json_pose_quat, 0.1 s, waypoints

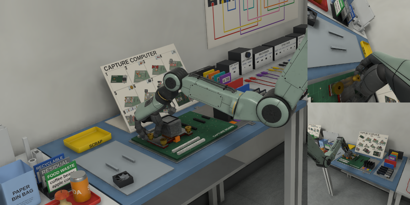R 706 206 850, 19 -23 -95, 77 64 0, 13, tips 20 41 148, 32 76 151, 8 70 149, -13 49 75. Base. Camera -389 1007 1493, 74 -56 -36, -63 -76 -11
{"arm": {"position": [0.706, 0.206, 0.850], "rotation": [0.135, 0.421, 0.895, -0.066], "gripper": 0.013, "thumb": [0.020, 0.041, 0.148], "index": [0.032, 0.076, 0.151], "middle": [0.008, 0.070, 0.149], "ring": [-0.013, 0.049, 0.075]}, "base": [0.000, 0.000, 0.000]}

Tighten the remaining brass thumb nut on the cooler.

{"arm": {"position": [0.706, 0.205, 0.850], "rotation": [0.130, 0.455, 0.878, -0.071], "gripper": 0.001, "thumb": [0.023, 0.071, 0.135], "index": [0.027, 0.055, 0.144], "middle": [0.007, 0.058, 0.143], "ring": [-0.013, 0.049, 0.071]}}
